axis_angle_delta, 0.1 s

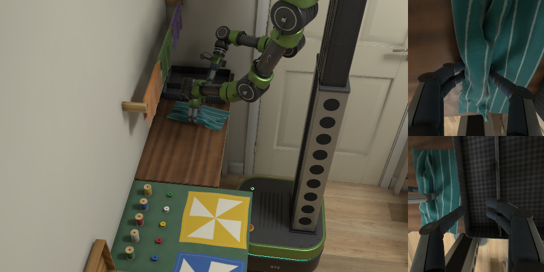R 413 -247 97, 27 16 -95, 0 -99 -17, 35, tips 0 -27 145, 12 25 146, -12 25 146. L 452 -63 19, 0 0 -100, -20 -98 0, 39, tips 0 29 146, 12 -27 147, -12 -26 147. Base. Camera 181 1669 1506, 10 -73 -68, -99 -13 0

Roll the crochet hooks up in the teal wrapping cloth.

right position: 0.0 0.0 0.0; gripper: 3.6; thumb: 0.0 0.0 0.0; index: 0.0 0.0 0.0; middle: 0.0 0.0 0.0
left position: 0.0 0.2 0.0; gripper: 2.2; thumb: 0.0 -0.6 0.0; index: 0.0 0.5 0.0; middle: 0.0 0.6 0.0
base: 0.0 0.0 0.0
